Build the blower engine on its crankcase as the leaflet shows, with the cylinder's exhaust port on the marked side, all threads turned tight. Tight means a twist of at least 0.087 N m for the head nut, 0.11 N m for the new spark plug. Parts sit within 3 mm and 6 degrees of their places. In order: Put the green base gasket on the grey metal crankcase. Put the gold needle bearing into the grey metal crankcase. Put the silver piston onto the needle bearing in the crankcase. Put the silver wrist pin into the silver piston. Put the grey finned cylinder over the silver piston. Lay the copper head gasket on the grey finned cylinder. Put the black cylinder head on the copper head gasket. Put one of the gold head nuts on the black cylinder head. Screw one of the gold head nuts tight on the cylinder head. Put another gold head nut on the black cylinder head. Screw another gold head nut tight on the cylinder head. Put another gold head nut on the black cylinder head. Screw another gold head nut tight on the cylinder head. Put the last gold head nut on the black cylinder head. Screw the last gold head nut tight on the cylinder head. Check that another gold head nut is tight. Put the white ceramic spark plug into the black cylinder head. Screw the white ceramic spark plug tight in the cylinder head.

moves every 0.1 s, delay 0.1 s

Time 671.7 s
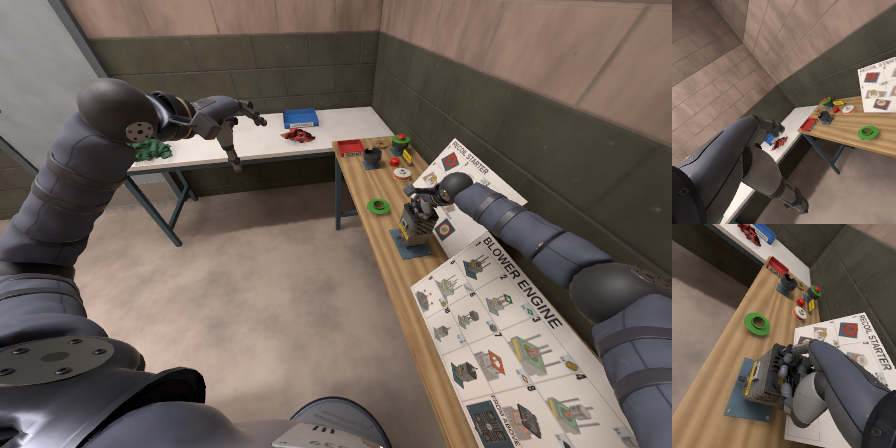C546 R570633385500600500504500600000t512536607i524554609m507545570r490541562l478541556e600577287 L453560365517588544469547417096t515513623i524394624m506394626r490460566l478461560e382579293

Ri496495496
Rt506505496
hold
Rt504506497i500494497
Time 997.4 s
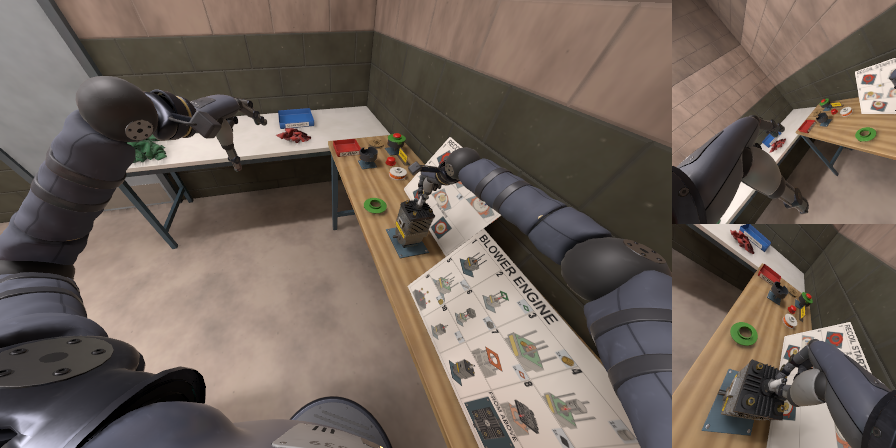C546 R571621394501600503502497600000t512539625i518557626m506545569r490542562l478541555e595569292 L453559365517588544469547417096t515513623i524394624m506394626r490460566l478461560e382579294

Rt505499500i498501500
Rt505497500i499503500
Rt504495500i499505500
Rt501497500i501504500
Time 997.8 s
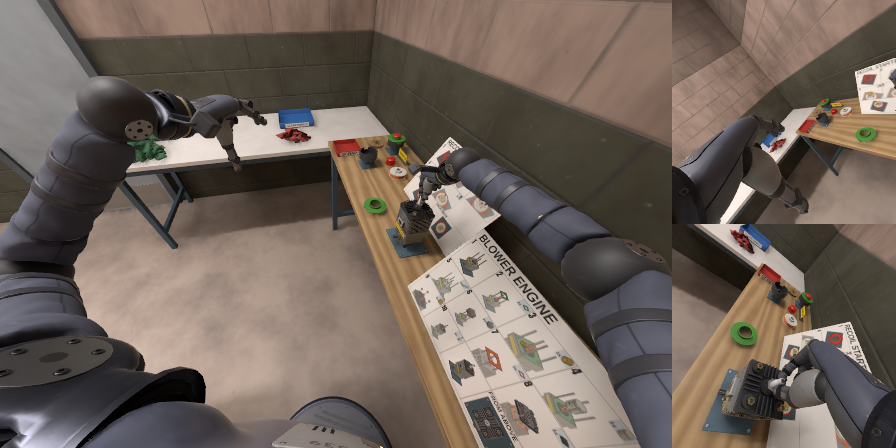C546 R571621394501600503502497600002t516536625i516559626m506545569r490542562l478541555e595569292 L453559365517588544469547417096t515513623i524394624m506394626r490460566l478461560e382579294

Rt495499500i505502500
Rt491502500i509498500
Rt489505500i509496500
Rt494506499i506494499
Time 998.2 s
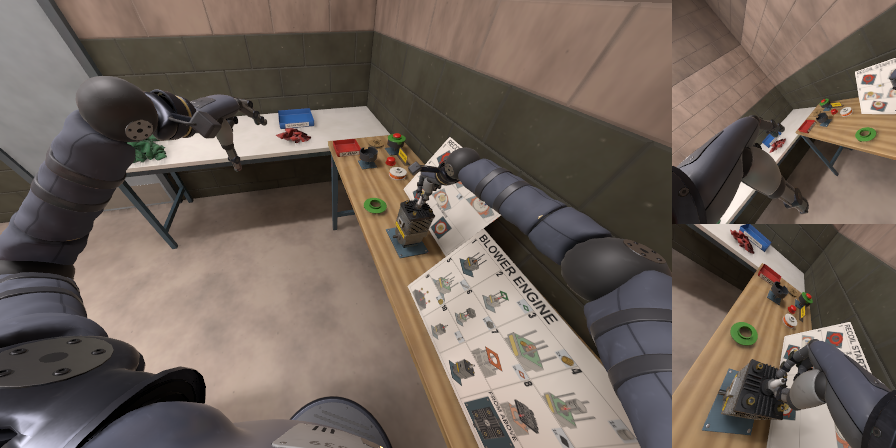C546 R571621394501600503502497600004t510535625i522561626m506545569r490542562l478541555e595569292 L453559365517588544469547417096t515513623i524394624m506394626r490460566l478461560e382579294

Rt501509499i500492499
Rt508511498i496489497
Rt510512498i495488497
Rt510507499i496492498
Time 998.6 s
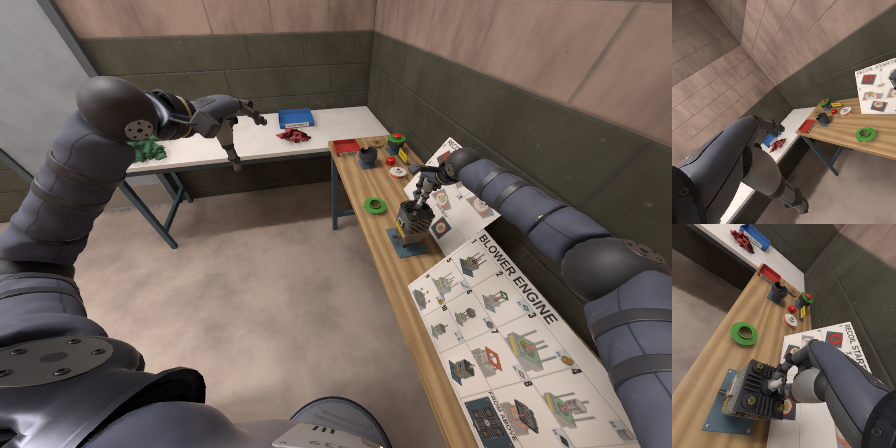C546 R571621394501600503502497600000t508542625i524554625m506545569r490542562l478541555e595569292 L453559365517588544469547417096t515513623i524394624m506394626r490460566l478461560e382579294

Rt510507498i497492497
hold
Rt510508497i497492496
Rt510509497i497491496
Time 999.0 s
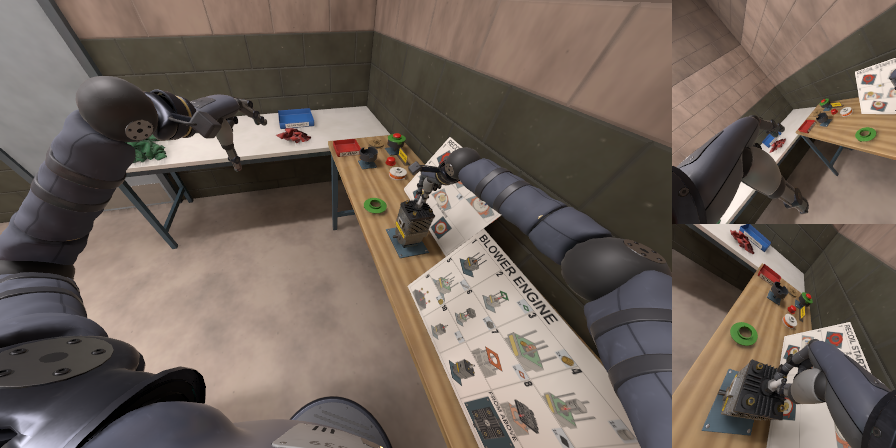C546 R571621394501600503502497600000t509540625i522555626m506545569r490542562l478541555e595569292 L453559365517588544469547417096t515513623i524394624m506394626r490460566l478461560e382579294

Rt510510497
Ri498490496
Rt510511496
hold
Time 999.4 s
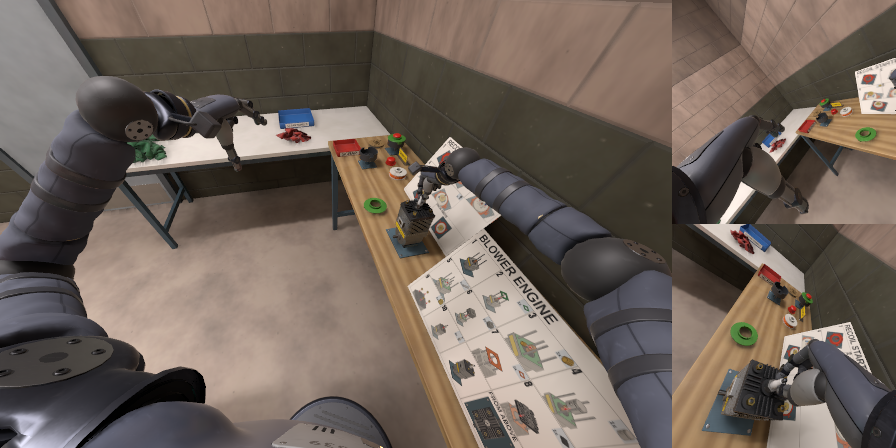C546 R571621394500600503502497600000t510539625i519556626m506545569r490542562l478541555e595569292 L453559365517588544469547417096t515513623i524394624m506394626r490460566l478461560e382579294

Rt503498500i500502500
Rt502495500i501505500
hold
Rt499498500i503502500
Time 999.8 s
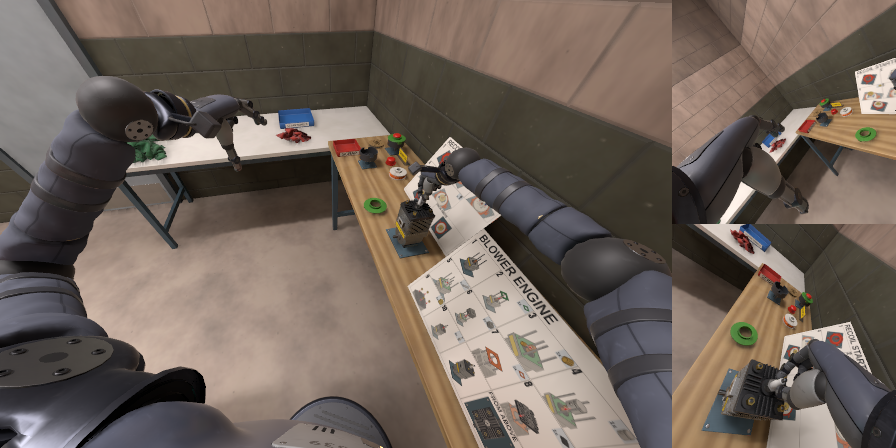C546 R571621394501600503502497600001t512536624i519560626m506545569r490542562l478541555e595569292 L453559365517588544469547417096t515513623i524394624m506394626r490460566l478461560e382579294

Rt495501500i505499500
Rt493503500i506497500
Rt495504500i504496500
Rt501506500i501494499
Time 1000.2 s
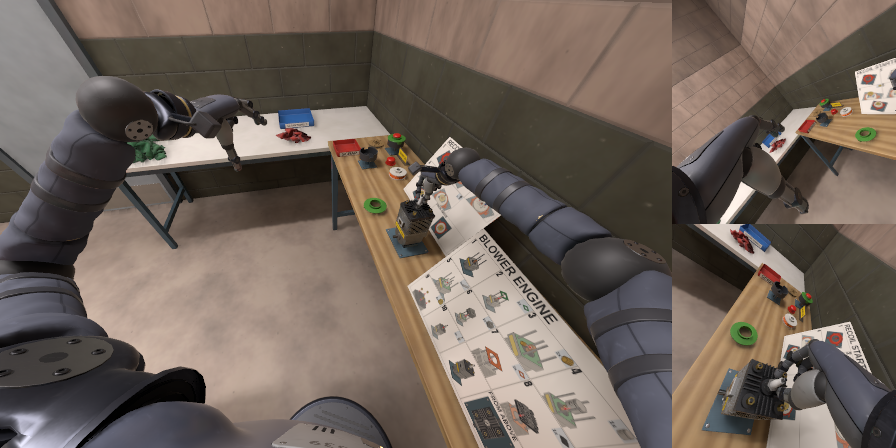C546 R571621394501600503502497600001t506536625i525559626m506545569r490542562l478541555e595569292 L453559365517588544469547417096t515513623i524394624m506394626r490460566l478461560e382579294

Rt507510499i497491498
Rt510512498i495488496
Rt510507499i495491498
Ri497492498
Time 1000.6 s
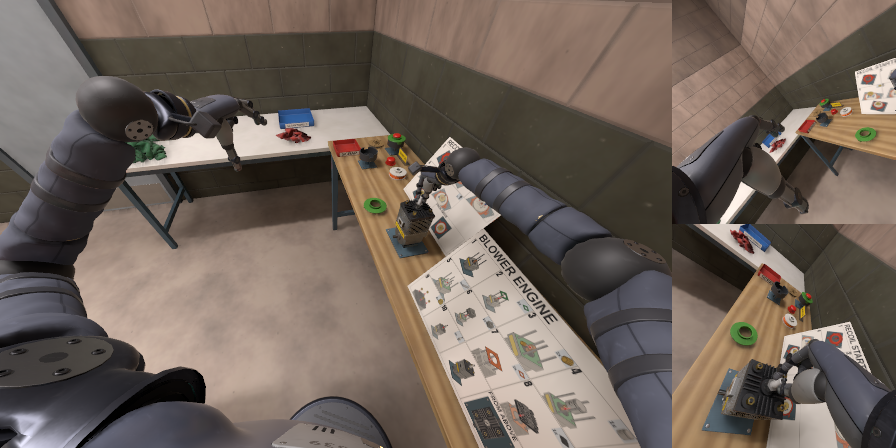C546 R571621394501600503502497600000t509542625i524555626m506545569r490542562l478541555e595569292 L453559365517588544469547417096t515513623i524394624m506394626r490460566l478461560e382579294

Ri498492497
Rt510508498
hold
Ri498492497
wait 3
Rt501499500i500501500
Rt499497500i502503500
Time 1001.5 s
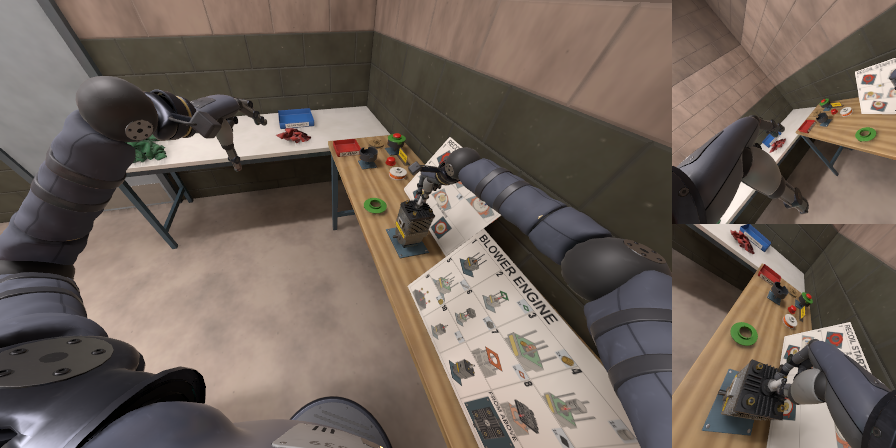C546 R571621394500600503502497600000t509541625i522555626m506545569r490542562l478541555e595569292 L453559365517588544469547417096t515513623i524394624m506394626r490460566l478461560e382579294

Rt498496500i503504500
hold
Rt498499500i502501500
R500500500t498501500i502499500
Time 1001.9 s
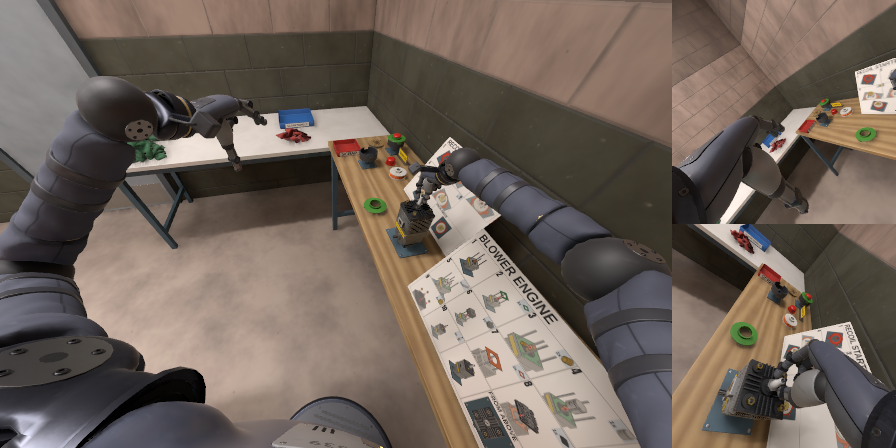C546 R571621394501600503502497600001t507537625i525559626m506545569r490542562l478541555e595569292 L453559365517588544469547417096t515513623i524394624m506394626r490460566l478461560e382579294

Rt498502500
Rt500504500i500497499
Rt505507499i497493498
Rt509511498i495488497
Rt510511498i495488497
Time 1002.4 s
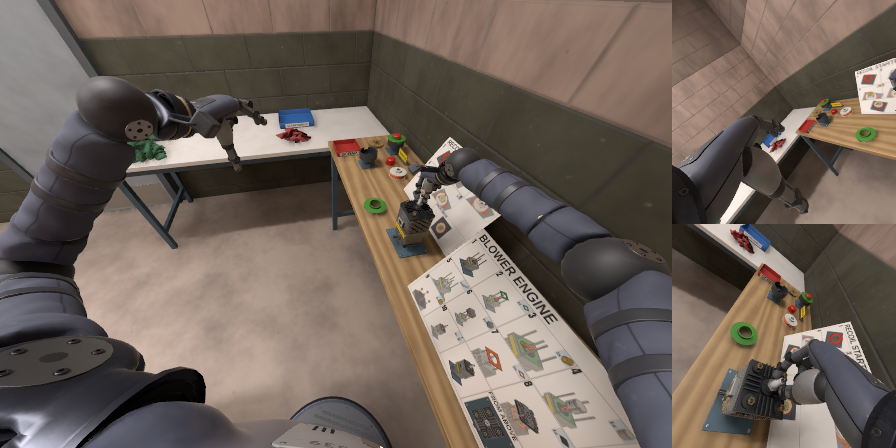C546 R571621394501600503502497600000t506540625i526556625m506545569r490542562l478541555e595569292 L453559365517588544469547417096t515513623i524394624m506394626r490460566l478461560e382579294

Rt510507499i496492498
hold
Ri498493497
hold
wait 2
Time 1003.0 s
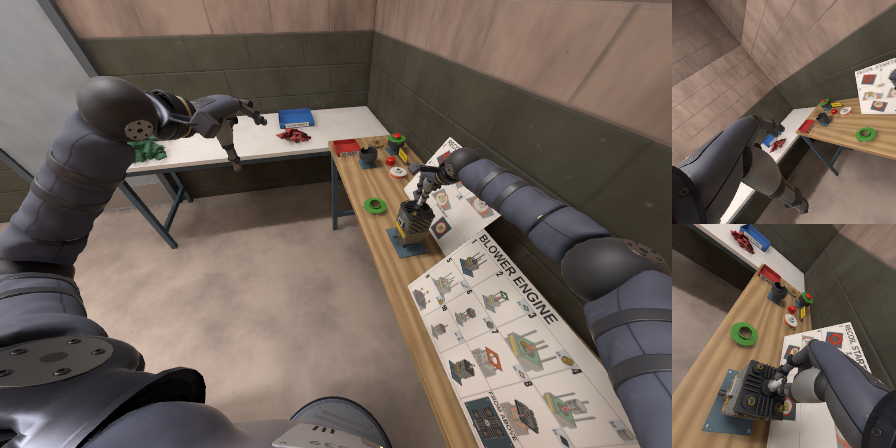C546 R571621394500600503502497600000t508541625i522555626m506545569r490542562l478541555e595569292 L453559365517588544469547417096t515513623i524394624m506394626r490460566l478461560e382579294

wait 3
Rt506507498i500493497
Rt500500499i502499499
Rt497497500i504503500
Rt498495500i502504500
Rt502494500i498505500
Rt507494500i494505500
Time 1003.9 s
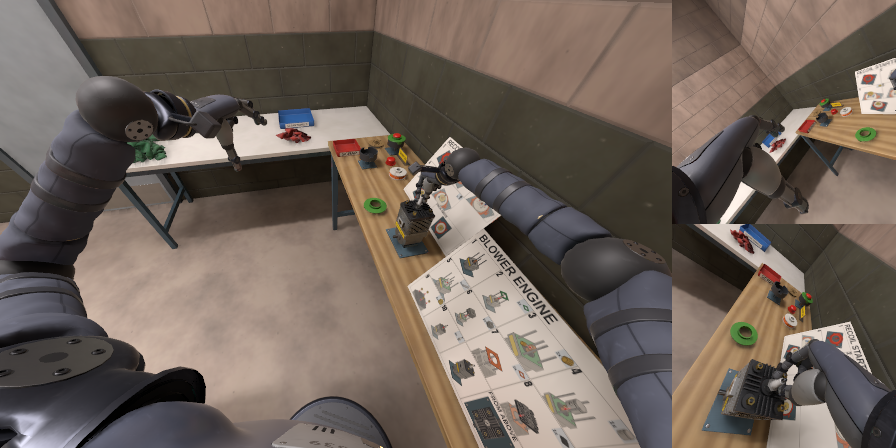C546 R571621394501600503502497600000t506539624i525557626m506545569r490542562l478541555e595569292 L453559365517588544469547417096t515513623i524394624m506394626r490460566l478461560e382579294

Rt510496500i492504500
Rt499501500i501500500
Rt500499500i498499500m500499503r500499501l500499501
Rt501498500i496499500m500499504r500500502l501498503
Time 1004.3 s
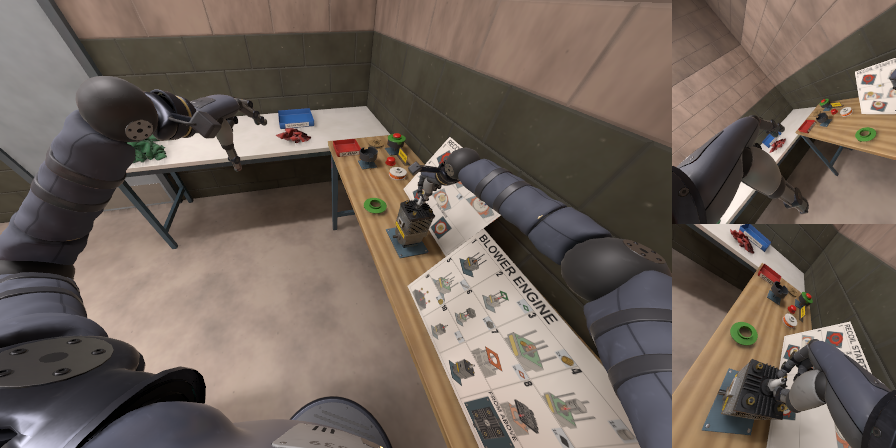C546 R571621394501600503502497600005t514534625i519562626m506545569r490542562l478541555e595569292 L453559365517588544469547417096t515513623i524394624m506394626r490460566l478461560e382579294

Rm500499504
Rt503493500i497506500m500499503r500500502l501499503
hold
hold
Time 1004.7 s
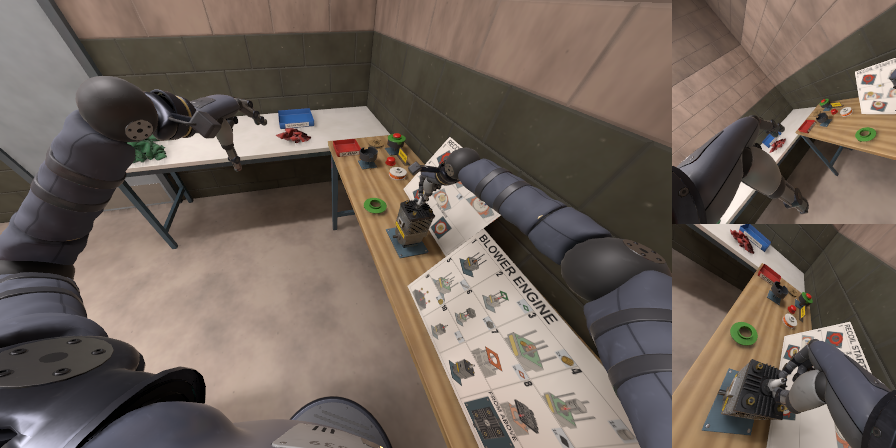C546 R571621394501600503502497600007t514531625i515562626m506544574r490542564l479539558e595569292 L453559365517588544469547417096t515513623i524394624m506394626r490460566l478461560e382579294

Rr500499501
hold
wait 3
R500501500500498500500
R500502500500493500500
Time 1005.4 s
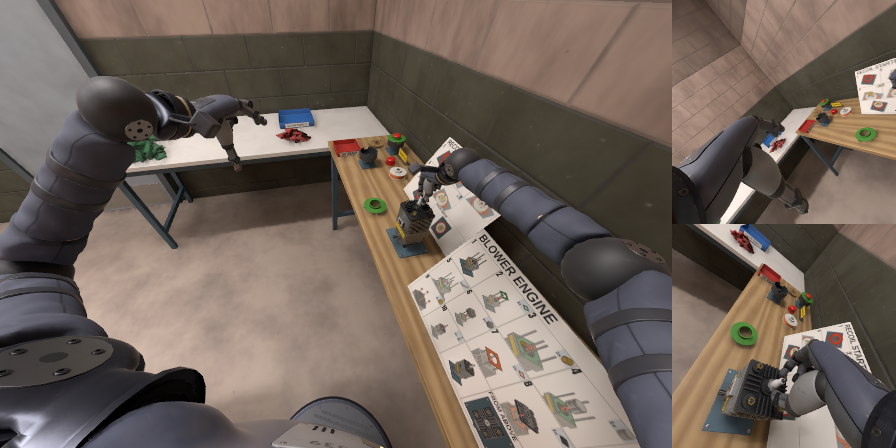C546 R571621394501600503502497600013t515527624i515567626m506543575r490541566l479539559e595569292 L453559365517588544469547417096t515513623i524394624m506394626r490460566l478461560e382579294

R500503500499488501500
R500504500499484501500
R499504501499481500500
R499504501499482500500
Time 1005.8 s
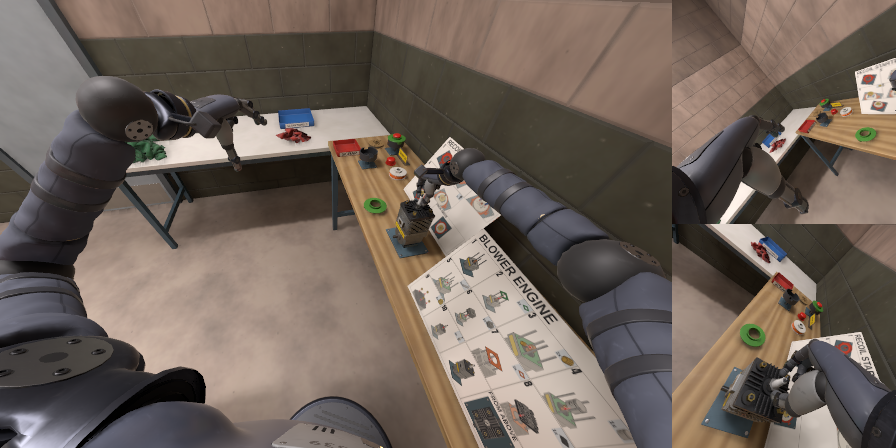C546 R571622394500600502485498599013t515527624i515567626m506543575r490541566l479539559e594571292 L453559365517588544469547417096t515513623i524394624m506394626r490460566l478461560e382579294

R499504500499486500500
R500505500499491500500
R500507500500495500500
R500509500
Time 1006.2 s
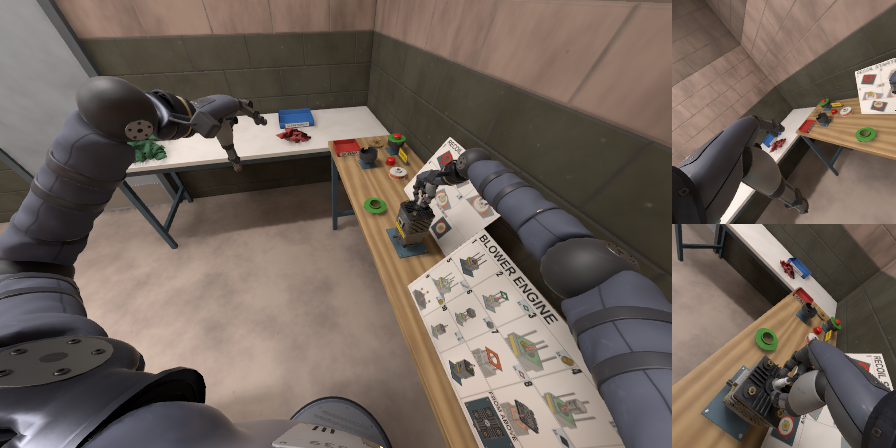C546 R571624395499600500464500593013t515527624i515567626m506543575r490541566l479539559e589572294 L453559365517588544469547417096t515513623i524394624m506394626r490460566l478461560e382579294

R500508500
hold
R500503499
hold
